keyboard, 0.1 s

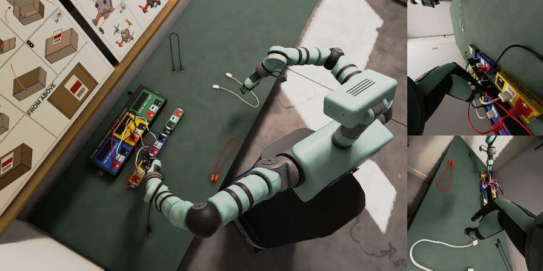R 278 1190 687, -5 100 7, -85 0 -53, 10, tips 12 23 105, 13 56 106, 6 36 62. L -133 1241 368, -64 68 36, -49 0 -87, 1, tips 14 -28 104, 14 -47 106, 6 -37 53. Base. Camera 1333, 7 93 37, 100 -8 0

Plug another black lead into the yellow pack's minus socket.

L> a3 f7 w4 x1
